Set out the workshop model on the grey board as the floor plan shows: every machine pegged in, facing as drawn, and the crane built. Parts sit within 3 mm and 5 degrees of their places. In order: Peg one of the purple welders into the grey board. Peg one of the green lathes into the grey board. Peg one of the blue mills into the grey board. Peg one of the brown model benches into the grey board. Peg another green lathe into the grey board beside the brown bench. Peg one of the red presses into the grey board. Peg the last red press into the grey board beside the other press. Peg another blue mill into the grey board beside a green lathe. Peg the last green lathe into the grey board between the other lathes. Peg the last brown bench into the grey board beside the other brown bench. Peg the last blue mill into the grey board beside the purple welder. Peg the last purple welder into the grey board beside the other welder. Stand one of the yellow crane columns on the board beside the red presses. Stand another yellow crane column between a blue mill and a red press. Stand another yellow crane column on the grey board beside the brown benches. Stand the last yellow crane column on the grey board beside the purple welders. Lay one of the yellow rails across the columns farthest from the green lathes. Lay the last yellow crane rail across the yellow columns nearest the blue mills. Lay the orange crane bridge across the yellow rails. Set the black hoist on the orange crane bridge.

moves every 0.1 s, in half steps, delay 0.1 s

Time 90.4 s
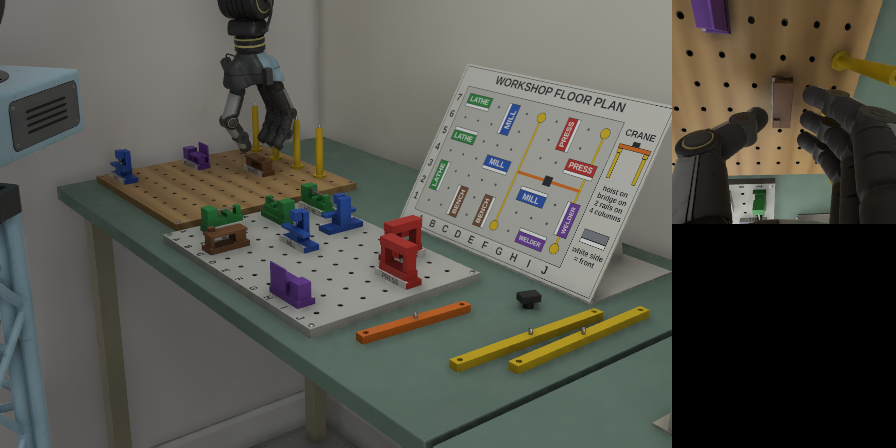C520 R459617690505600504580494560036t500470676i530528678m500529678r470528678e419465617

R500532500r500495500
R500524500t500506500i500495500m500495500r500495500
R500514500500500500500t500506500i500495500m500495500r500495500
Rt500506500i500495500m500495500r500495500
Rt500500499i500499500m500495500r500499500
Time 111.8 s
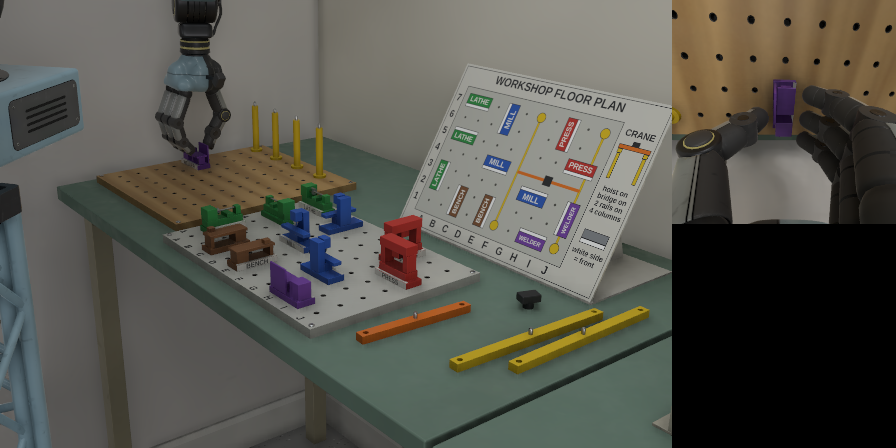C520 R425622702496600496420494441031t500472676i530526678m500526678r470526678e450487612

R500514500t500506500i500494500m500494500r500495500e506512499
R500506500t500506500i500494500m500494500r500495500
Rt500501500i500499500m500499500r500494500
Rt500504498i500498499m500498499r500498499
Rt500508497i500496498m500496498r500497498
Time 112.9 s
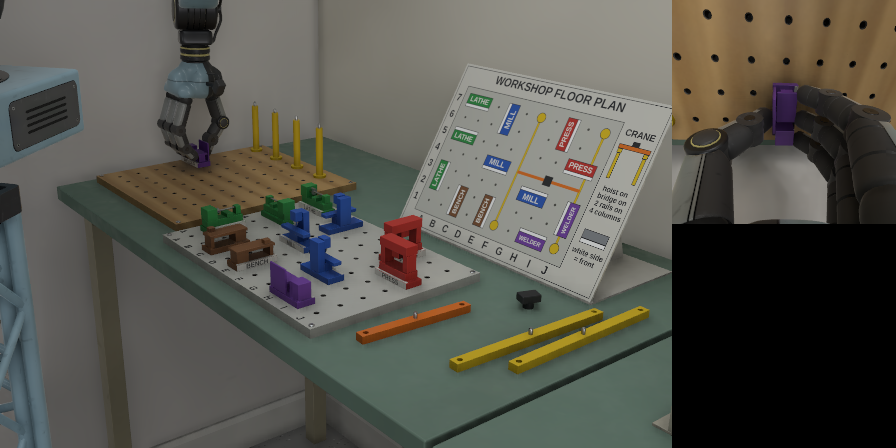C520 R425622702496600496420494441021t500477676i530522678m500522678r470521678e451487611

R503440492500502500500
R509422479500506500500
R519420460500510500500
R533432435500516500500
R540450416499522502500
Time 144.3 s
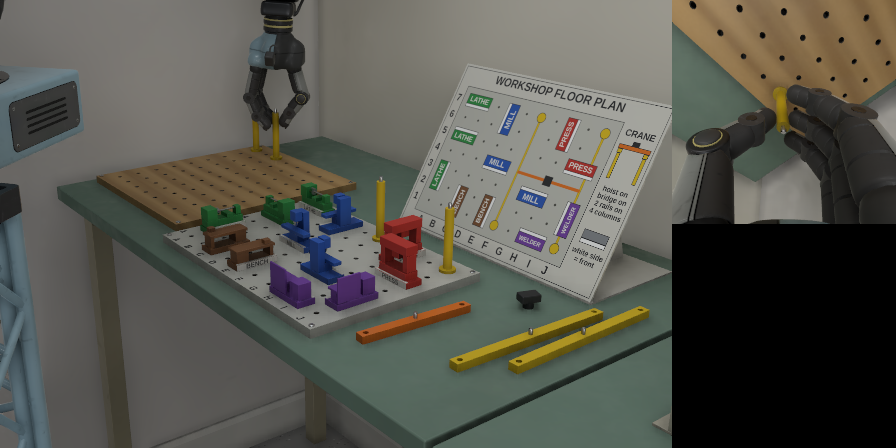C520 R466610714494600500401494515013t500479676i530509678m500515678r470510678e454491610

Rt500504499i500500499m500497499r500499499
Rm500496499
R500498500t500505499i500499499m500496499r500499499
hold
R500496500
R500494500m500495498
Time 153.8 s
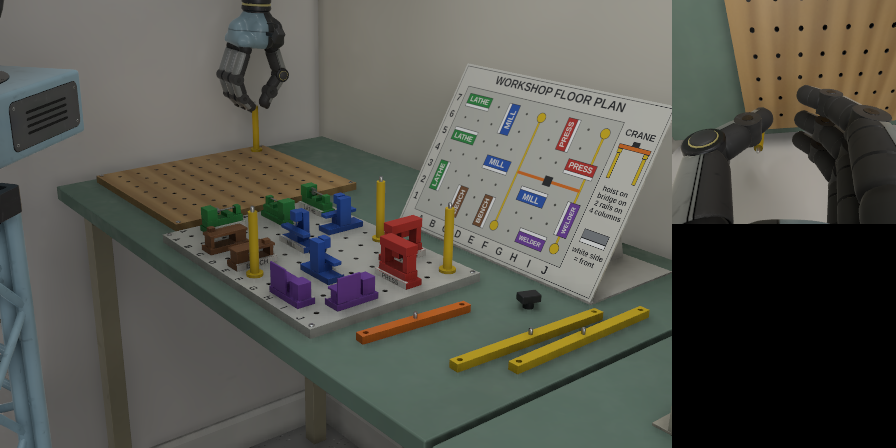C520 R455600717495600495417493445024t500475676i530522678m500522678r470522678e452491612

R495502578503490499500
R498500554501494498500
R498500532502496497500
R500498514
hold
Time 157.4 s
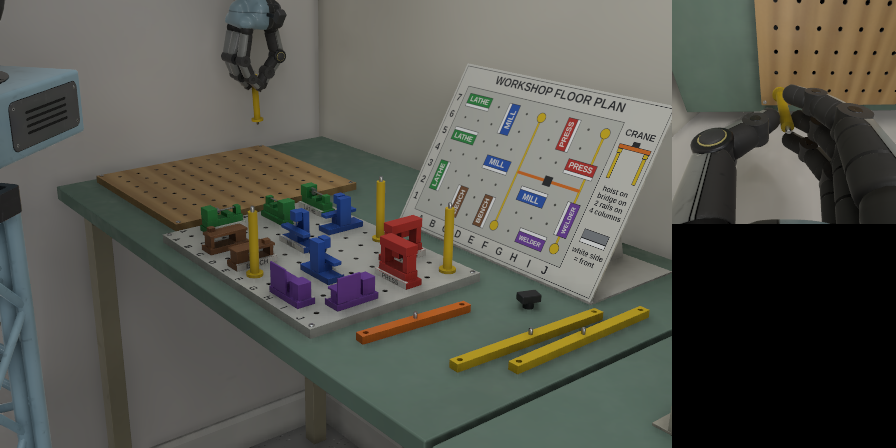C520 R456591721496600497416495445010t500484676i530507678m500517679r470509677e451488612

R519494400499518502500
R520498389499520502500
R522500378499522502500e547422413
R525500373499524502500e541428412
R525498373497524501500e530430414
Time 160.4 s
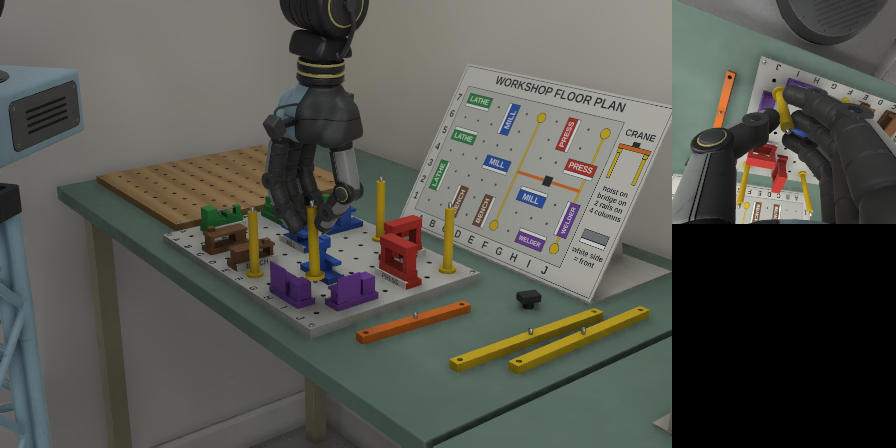C520 R492602530494600503421493561010t500484676i530507678m500517679r470509677e460427495

R500528488
R498512499
hold
R500500500
hold
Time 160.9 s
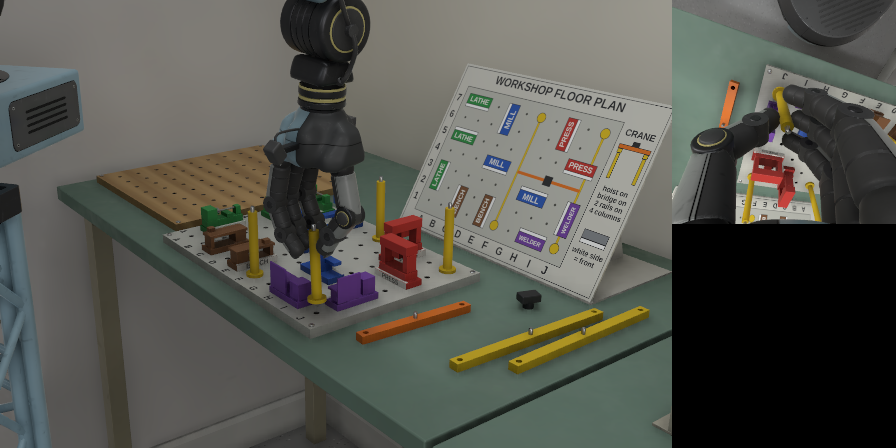C520 R492606528495600503422494562010t500484676i530507678m500517679r470509677e463429497

hold
R503502499501500503500
R504504498506500506500
R504506498506500506500
R501506498
R499508502
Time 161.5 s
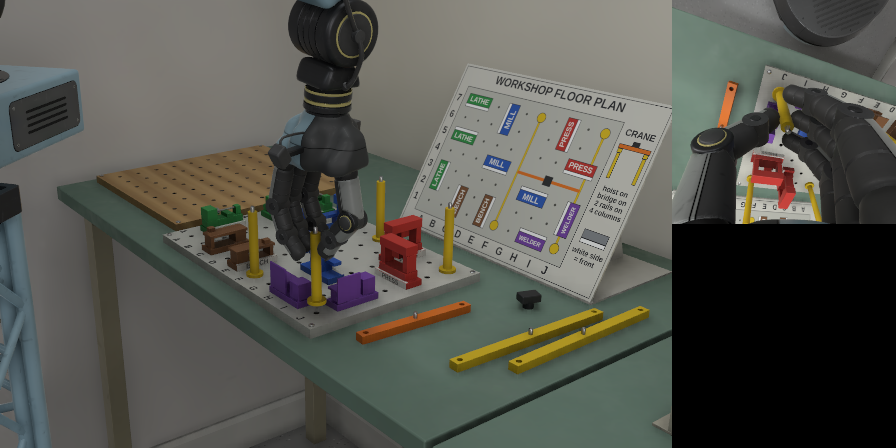C520 R493607528491599506422490562010t500484676i530507678m500517679r470509677e464432492

R499512502
R501514498
R500514500
R499510502
R500506500
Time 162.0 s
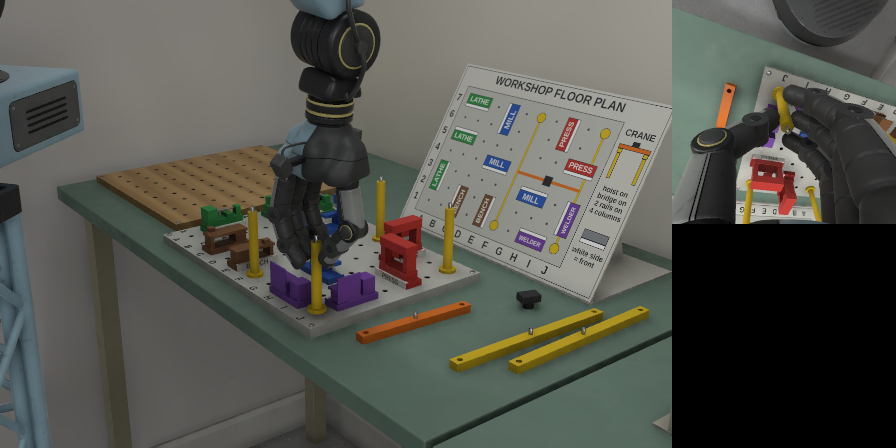C520 R493610528491599506422490562010t500484676i530507678m500517679r470509677e467434493

hold
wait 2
Rt500502500m500496499
R500498500t500501500m500499500
Rt500499500m500501500
Ri500501500r500501500
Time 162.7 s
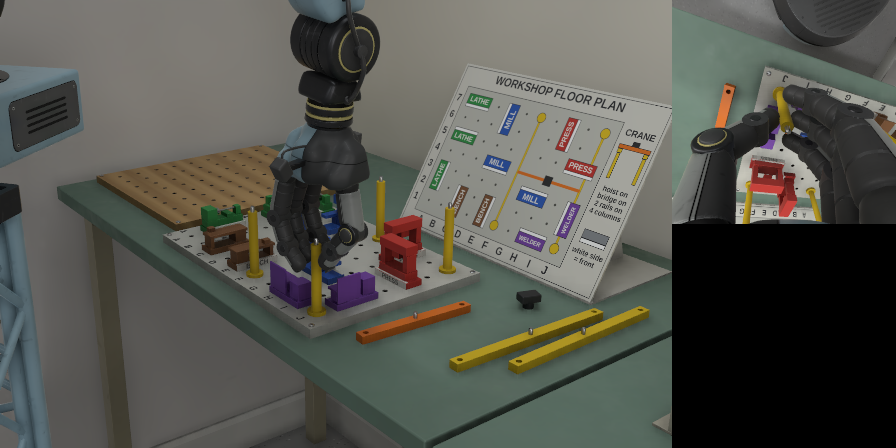C520 R493610528491599505422490562011t500483676i530507678m500518679r470509677e467434493

Rt500499500i500502500m500501500r500502500
Rt500498500m500501500
Rt500496500i500505500m500504500r500505500
Rt500493499i500511500m500507499r500510500
Rt500494500i500513501m500505500r500511501
Rt500496500m500502500
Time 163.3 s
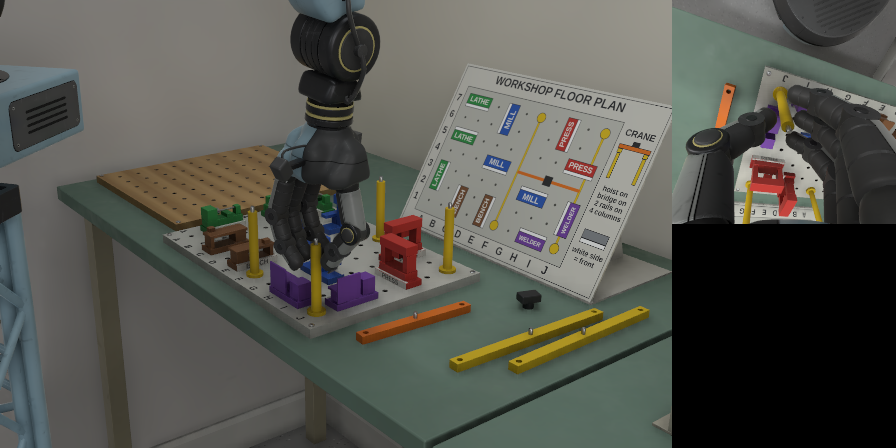C520 R493610528491599505422490562023t500477676i530517678m500524678r470518677e467434493

Rm500499500
R497494501i500502500
R497484501
R500470500m500499500
R503452499
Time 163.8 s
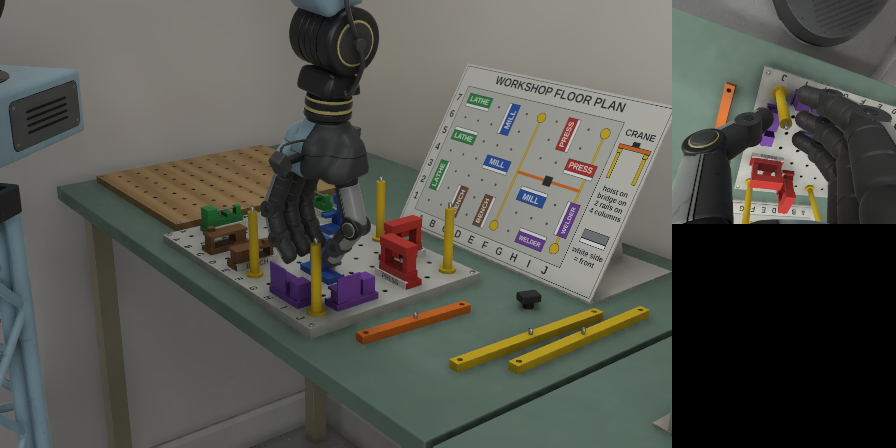C520 R493607528491599505422490562024t500476676i530522678m500523678r470522678e464432492

R509444497500502500500
R522448493500504500500
R544464488500506500500
R566482483500508500500
R589494477498512499500
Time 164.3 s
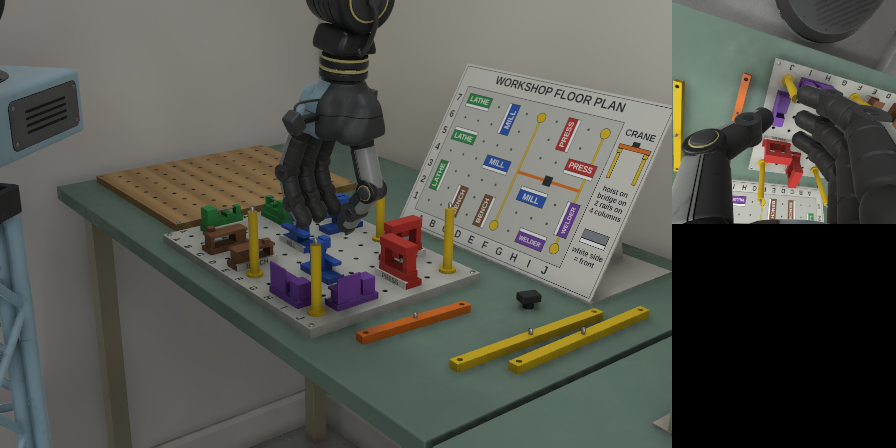C520 R502595526492600505425491565024t500476676i530522678m500523678r470522678e458427487

R605498471498516496500
R616502468496516495500
R619504468496516495500
R619514468496518495500
R617528467496518495500
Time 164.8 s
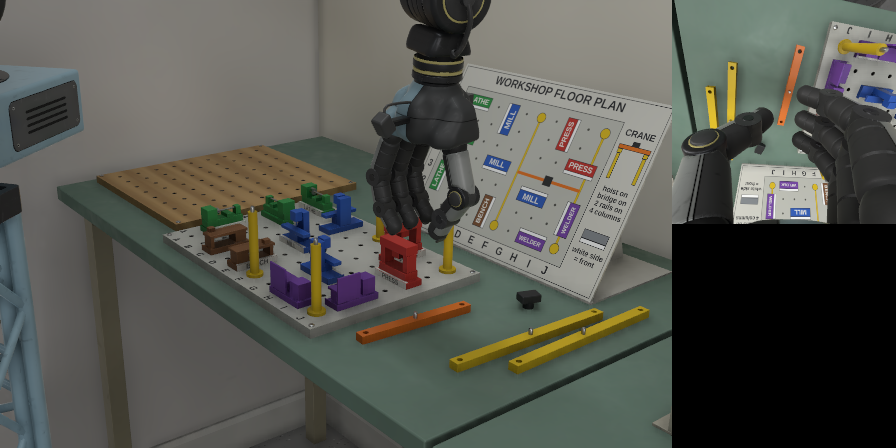C520 R533596517496600504436494576024t500476676i530522678m500523678r470522678e469438484

R608548470496514495500e563570495
R590564475496512495500
R565570480498510496500
R543562490498506496500
R523548494498504496500
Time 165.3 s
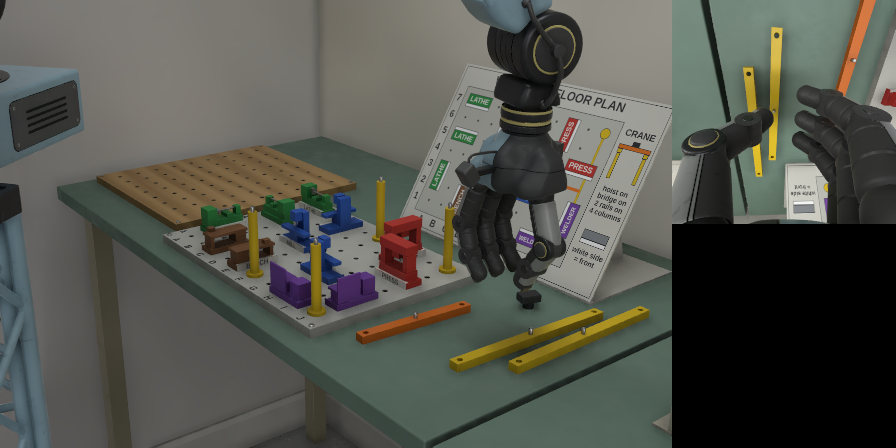C520 R555612511497600502444497583024t500476676i530522678m500523678r470522678e484457483

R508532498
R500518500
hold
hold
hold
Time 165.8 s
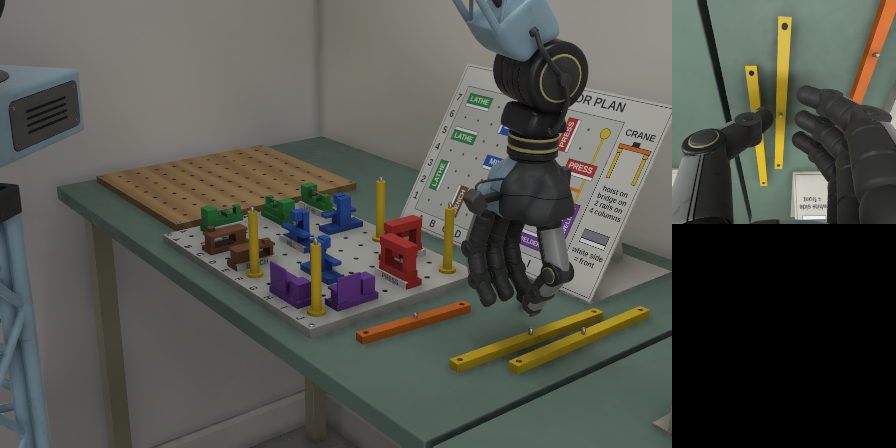C520 R556617511498600501445498583024t500476676i530522678m500523678r470522678e486460484

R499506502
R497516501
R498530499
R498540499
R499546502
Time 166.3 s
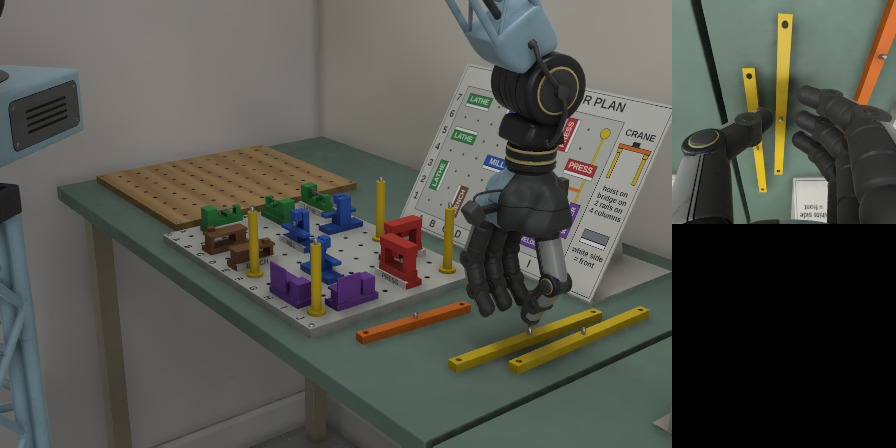C520 R556623511498600501445498583024t500476676i530522678m500523678r470522678e488463485

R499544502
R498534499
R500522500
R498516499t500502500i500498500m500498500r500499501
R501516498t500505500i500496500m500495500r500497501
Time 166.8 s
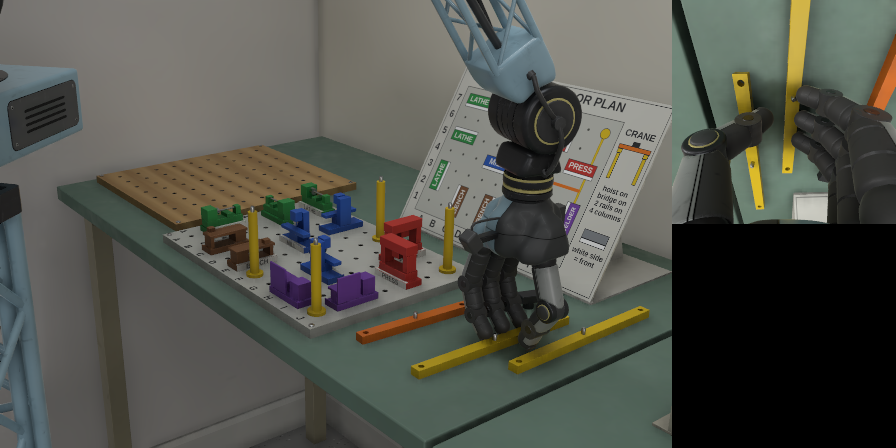C520 R556629511499600502444497583023t500476676i530521677m500522678r470521677e491468485

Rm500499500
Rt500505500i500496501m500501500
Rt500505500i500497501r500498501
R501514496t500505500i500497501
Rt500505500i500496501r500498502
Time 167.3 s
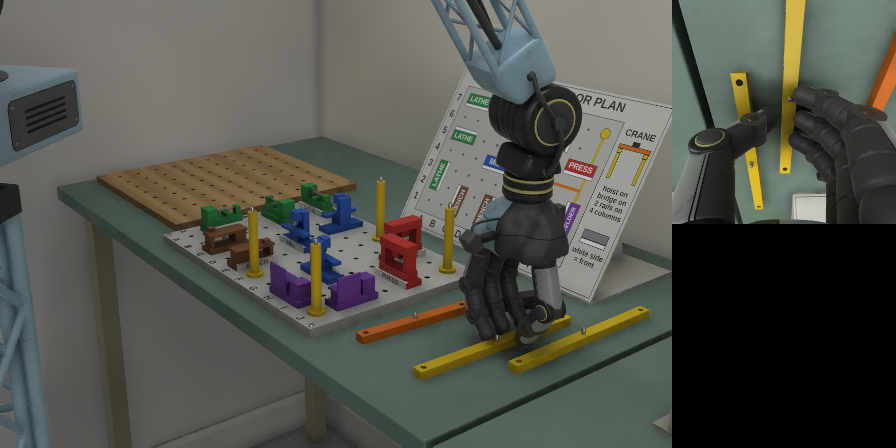C520 R556629512498600502444497583016t500483676i530517677m500522678r470517676e491468485

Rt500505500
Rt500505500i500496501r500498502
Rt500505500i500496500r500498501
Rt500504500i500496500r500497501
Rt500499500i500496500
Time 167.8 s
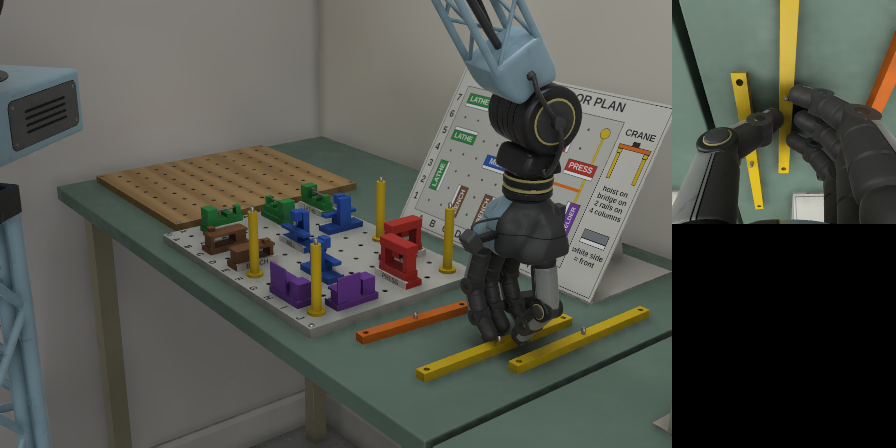C520 R556629511499600502444497583010t500488676i530513678m500522678r470514677e491468485

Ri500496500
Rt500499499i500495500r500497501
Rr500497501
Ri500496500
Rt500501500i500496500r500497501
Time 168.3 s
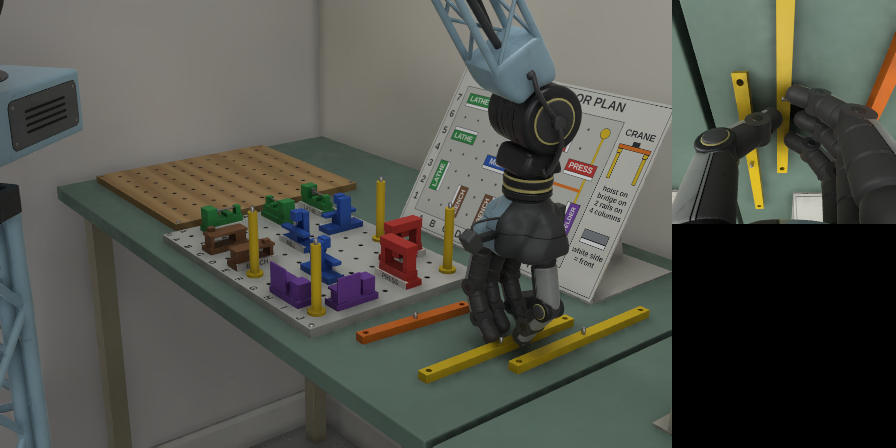C520 R556629511499600502444497583013t500486676i530510678m500522678r470511677e491468485

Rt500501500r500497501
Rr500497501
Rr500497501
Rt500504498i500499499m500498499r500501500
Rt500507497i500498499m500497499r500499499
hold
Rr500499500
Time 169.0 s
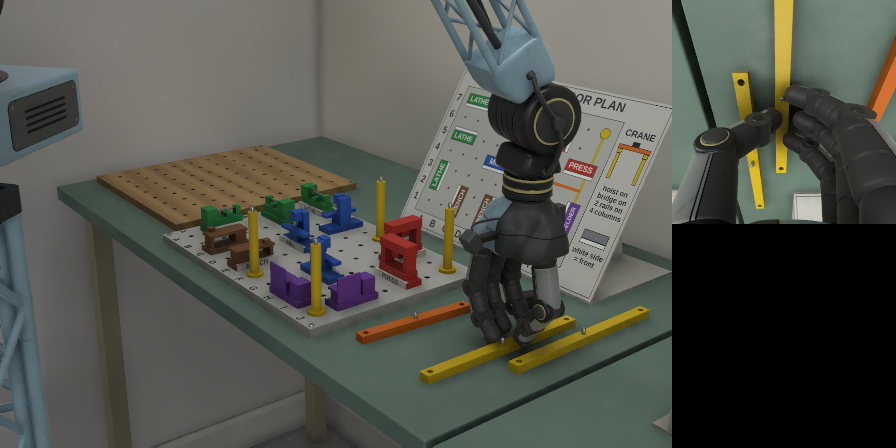C520 R556629511499600502444498583009t500488675i530509677m500520677r470510677e491468485

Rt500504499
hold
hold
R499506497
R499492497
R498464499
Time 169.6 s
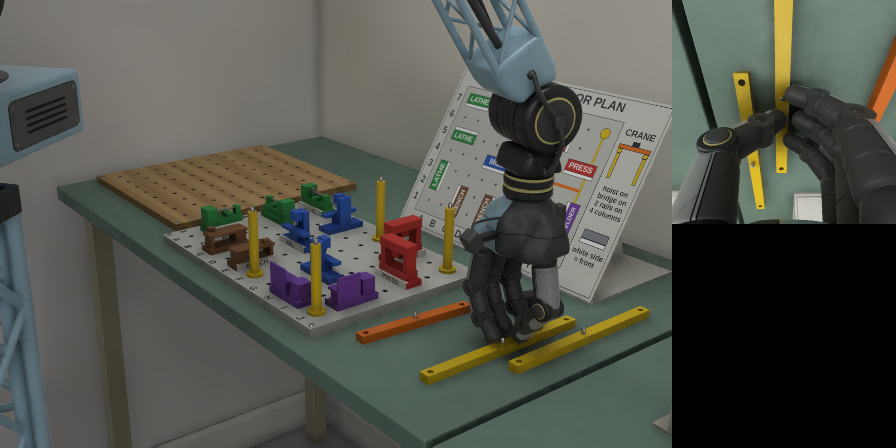C520 R556629511498600501445498583005t500491674i530508677m500519677r470510677e491467485

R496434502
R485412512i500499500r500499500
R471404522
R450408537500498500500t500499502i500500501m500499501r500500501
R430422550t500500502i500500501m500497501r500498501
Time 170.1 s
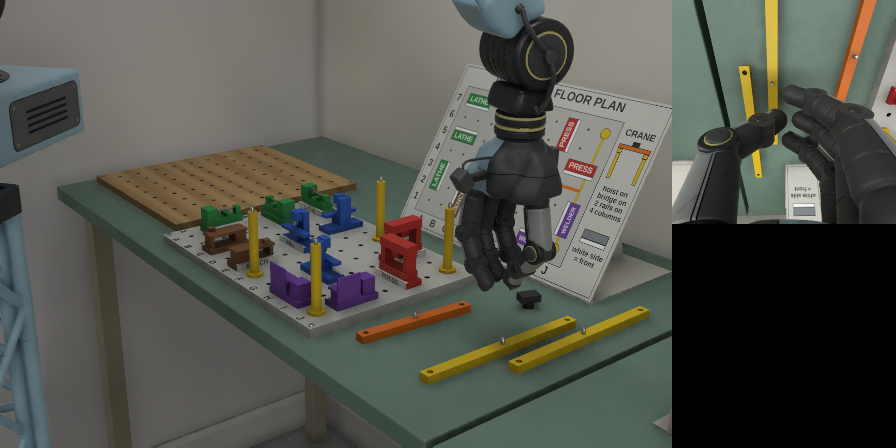C520 R550606516500600501444499583005t500491674i530507677m500519677r470509677e479449487

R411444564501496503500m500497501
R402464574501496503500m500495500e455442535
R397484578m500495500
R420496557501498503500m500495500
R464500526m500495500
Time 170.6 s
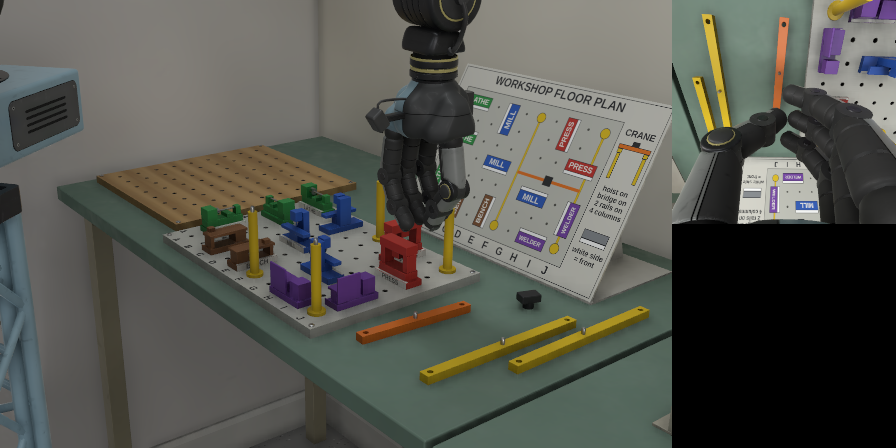C520 R525597533499600501442499581000t500491676i530507678m500513678r470507678e468433498

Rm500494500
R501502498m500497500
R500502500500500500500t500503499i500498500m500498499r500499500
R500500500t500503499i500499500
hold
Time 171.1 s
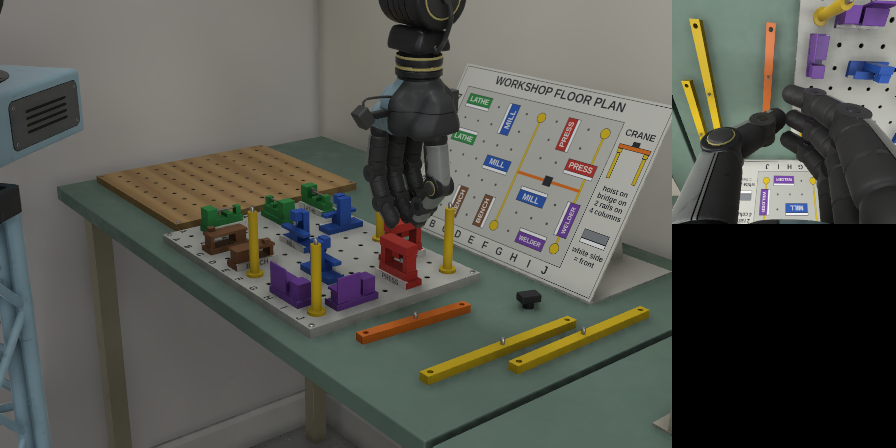C520 R525597534499600501442498581000t500491676i530506678m500512679r470506678e468433499

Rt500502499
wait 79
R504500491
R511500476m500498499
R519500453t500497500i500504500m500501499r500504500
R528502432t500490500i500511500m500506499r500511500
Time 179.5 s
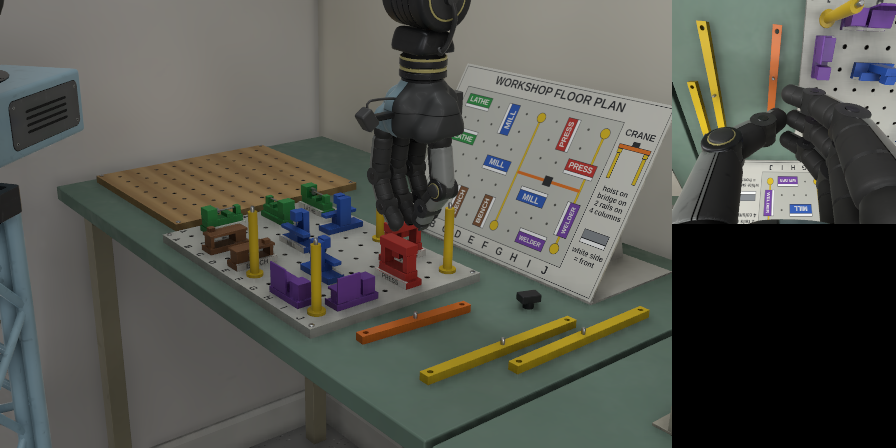C520 R527598528499600501442498581000t500491676i530506678m500512678r470507678e468434495

R538512412t500485500i500516500m500510500r500515500
R543526397500502500500t500486500r500513500
R541546400
R536560416
R524562441
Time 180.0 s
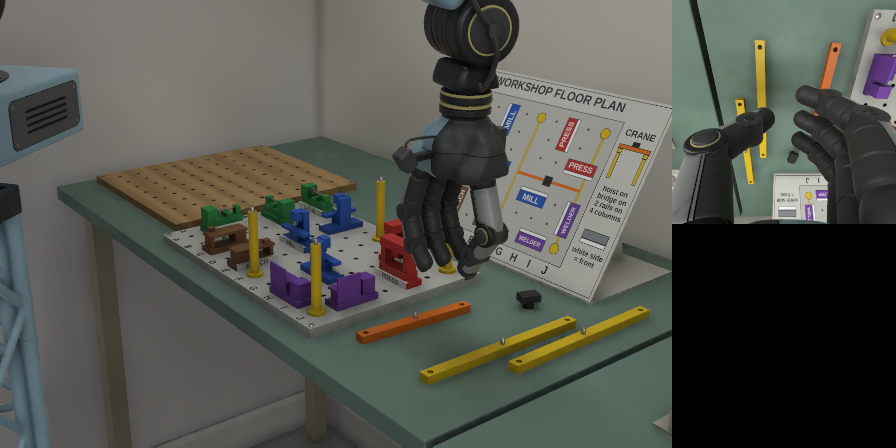C520 R537607504498600502442497582023t500476676i530522678m500522678r470522678e473444480

R515558462
R506542483
R503524495498500499500
R499510502
hold
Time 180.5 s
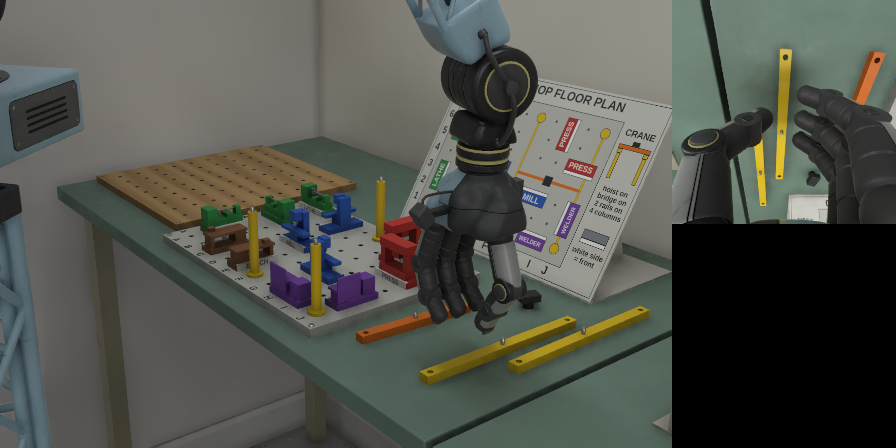C520 R540617498498600501442498582024t500475676i530522678m500522679r470522678e478452477

hold
hold
R500506500
R498516499
R498530499
R500540500
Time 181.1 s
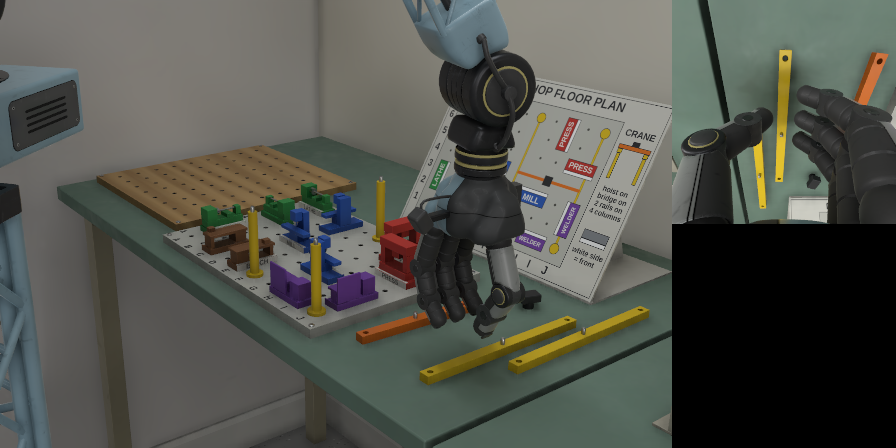C520 R539619498498600501442498582024t500475676i530522678m500522679r470522678e480454478

R499546502
R499544502
R500534500
R501522498
R500510500
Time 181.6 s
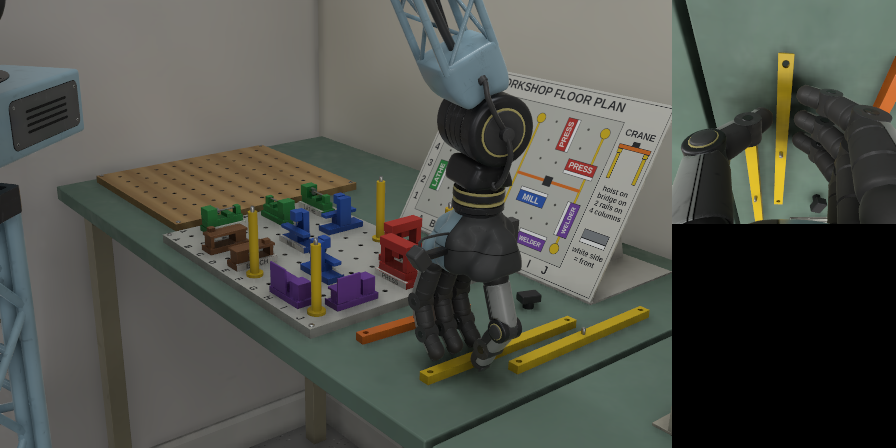C520 R539630498498600501442498582024t500475676i530522678m500522679r470522678e485461478

hold
Rt500503500i500496500m500495500r500497500
Rt500505500i500495500m500494500r500496500
Ri500495500r500496500
Rt500505500i500495500m500494499r500496500
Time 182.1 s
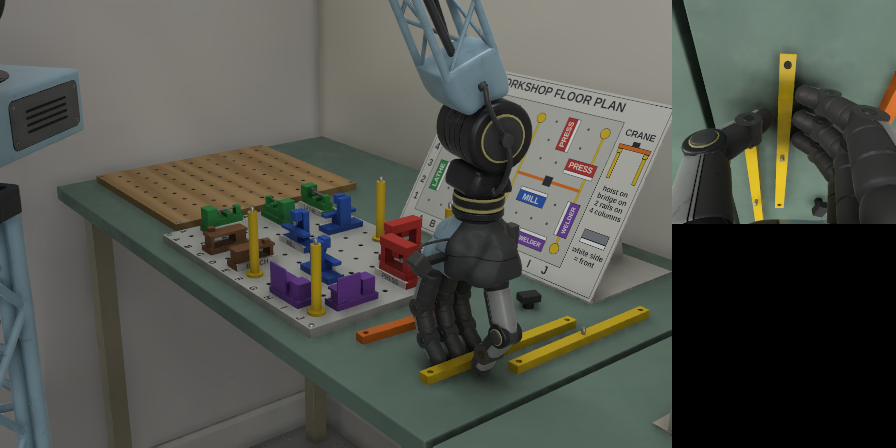C520 R540631498499600501442498582017t500478676i530519678m500518679r470520678e485461479

Rt500505500i500495500m500494499r500496500
Rt500500501i500495500m500499499r500496500
Rt500499500i500499500r500496500
Rt500502499i500499499m500498499r500501500
Rt500505498i500497498m500497499r500499499
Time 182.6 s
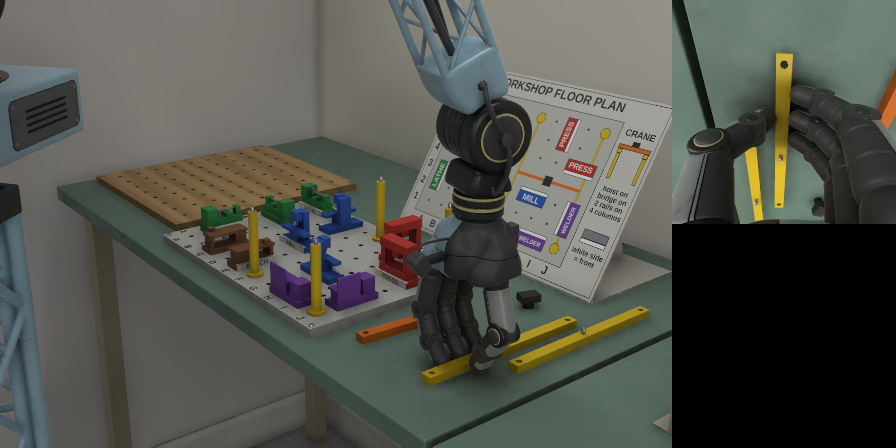C520 R539631498499600501442498582014t500479676i530515679m500516678r470516678e485461479

Rt500507498m500496499
Ri500497499r500498499
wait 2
R496498507
R492494512
R487494520
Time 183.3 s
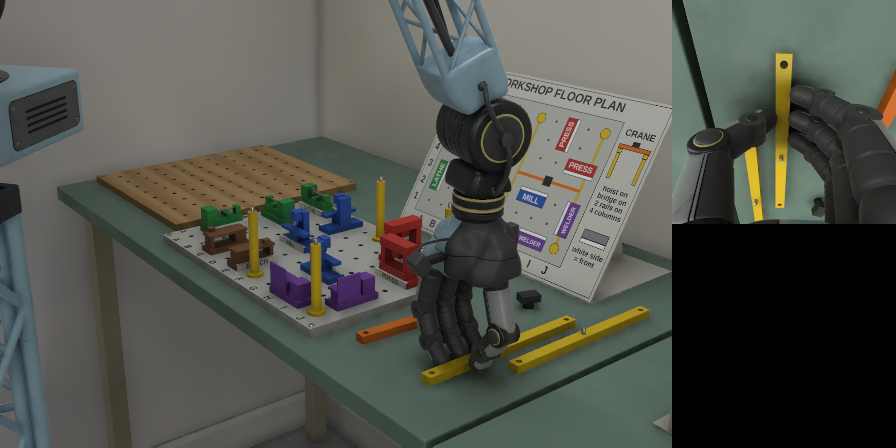C520 R539631499498600501442498582012t500480676i530515678m500515678r470516678e485460480

R483496527
R484500525
R489500514
R494498506
hold
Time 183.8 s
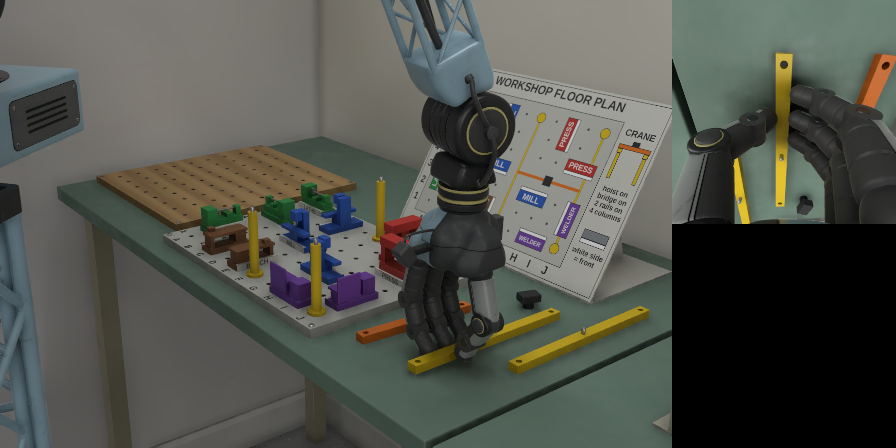C520 R535630504498600501442498582012t500480676i530515678m500515678r470516678e485458484

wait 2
Rt500504499i500498500
R500498500t500501500i500499500m500499500r500499500
Rt500499500i500501500m500501500r500501500
R500498500
Rt500499500i500501500m500501500r500502500
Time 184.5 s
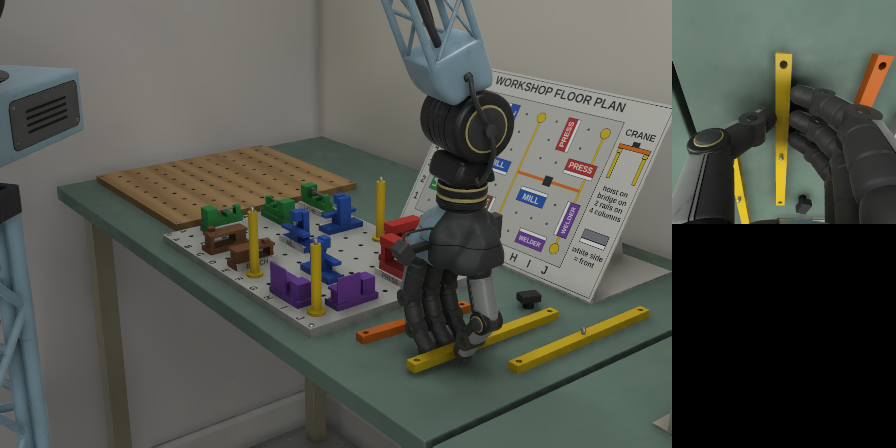C520 R535630504498600501442498582013t500479676i530515678m500516678r470517678e485458483

Rt500497500i500505500m500504500r500503500
Rt500495500i500507500m500506500r500505500
R500496500t500497500m500506500
R500488500r500503500
R499474502
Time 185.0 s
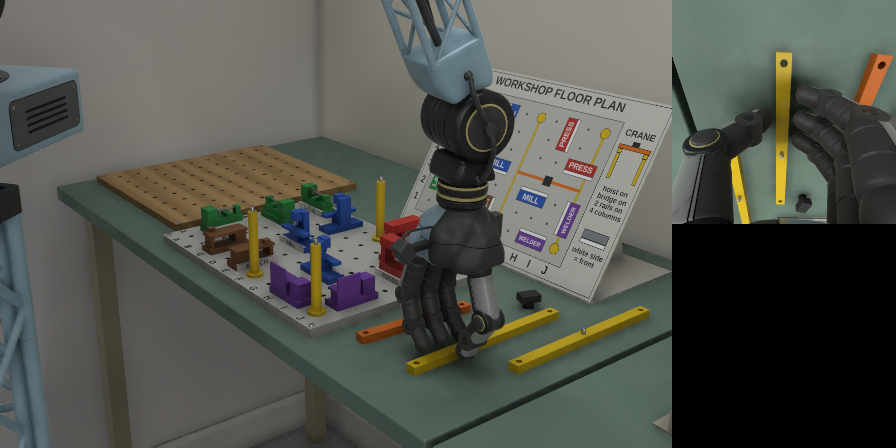C520 R536629504498600501442498582023t500476676i530522678m500522678r470522678e484457483

R501458503
R507448504
R520454513
R534468525
R546486535
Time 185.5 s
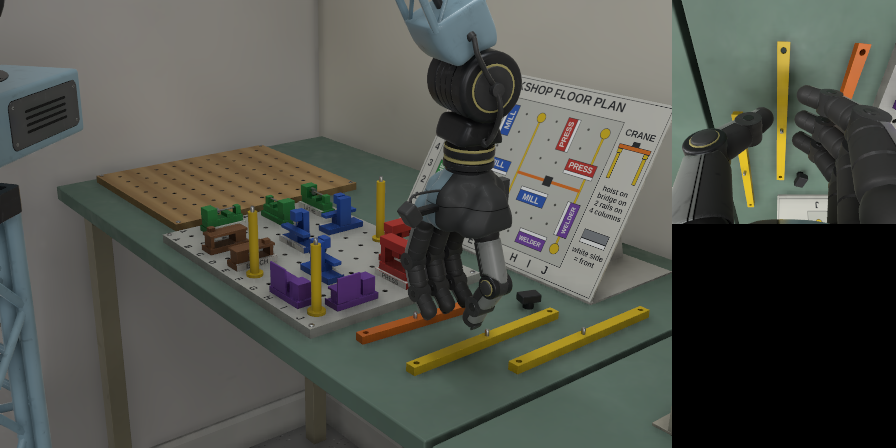C520 R540617507499600501442498582024t500476676i530522678m500523678r470522678e480451484

R548496533
R534500525
R519500515
R507500507
hold
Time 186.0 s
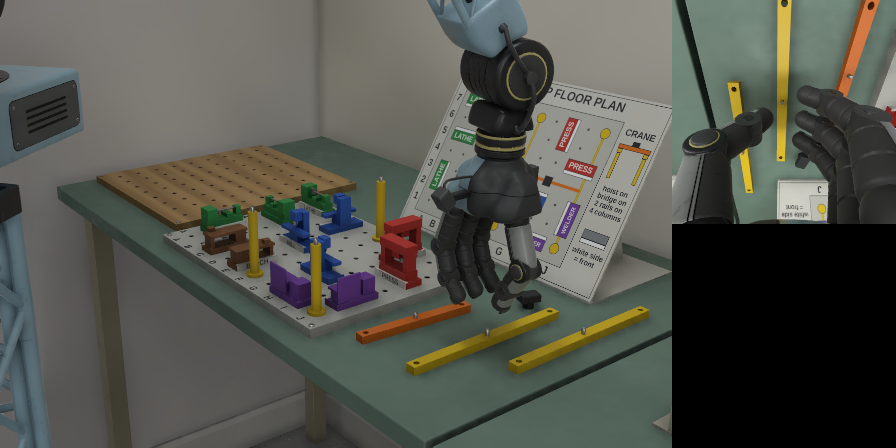C520 R547617513498600501442498582024t500476676i530522678m500523678r470522678e484455487

hold
hold
R501506498500498500500
R502516497500496500500
R501530498
R500540500
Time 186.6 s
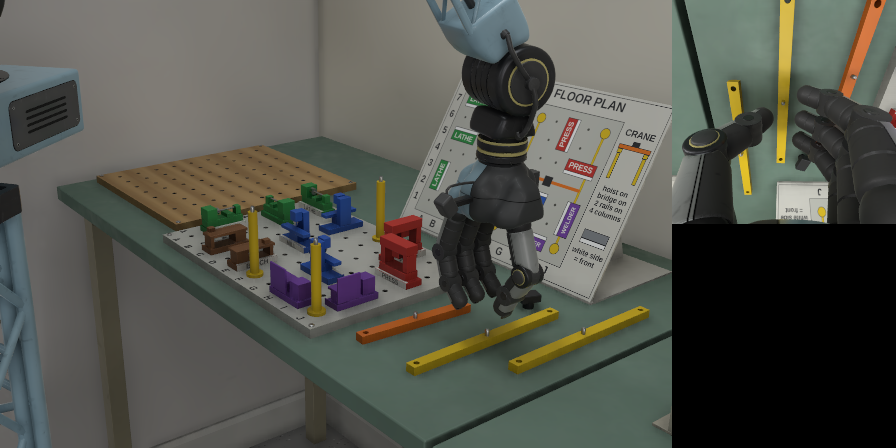C520 R548620513498600501441498581024t500476676i530522678m500523678r470522678e485457487

R497546501
R498544499
R498536499
R500522500
R500510500
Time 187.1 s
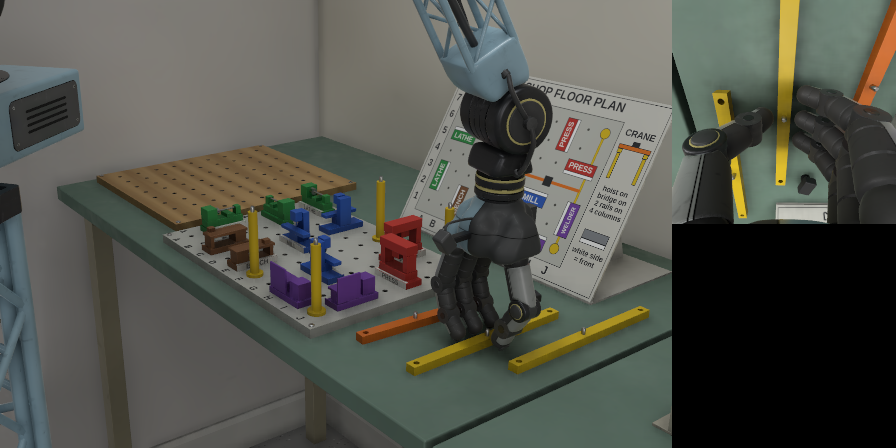C520 R548631513498600501441498581024t500476676i530522678m500523678r470522678e490464488

hold
Rt500499500
Rt500502500i500498500m500498500r500499500
Rt500505500i500495500m500495500r500495500
Ri500495500m500495500
Rt500505500i500495500m500495500r500495500
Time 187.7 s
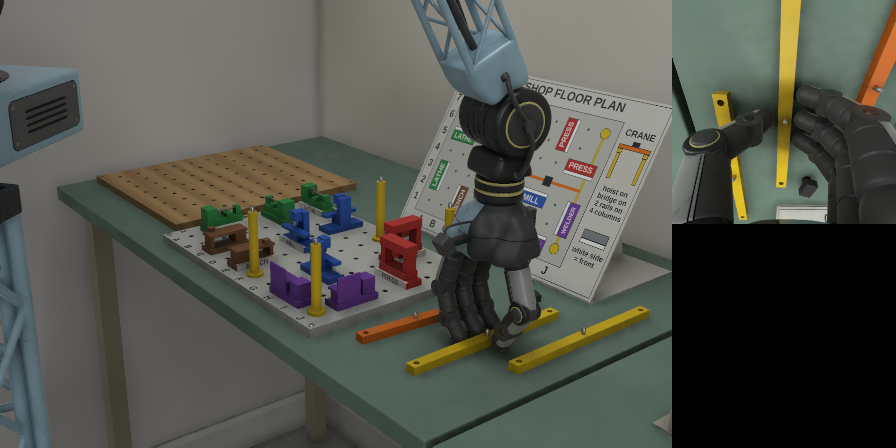C520 R548631513499600501441499581019t500478676i530520678m500520678r470520678e490464488

Rt500505500i500494500m500495500r500495500
Rt500502500m500495500r500495500
Ri500499500m500499500r500499500
Rt500504498i500499499m500499499r500499499
R499504502t500506498i500498499m500499499
Rm500498499
Rt500506498i500497499m500497499r500497499
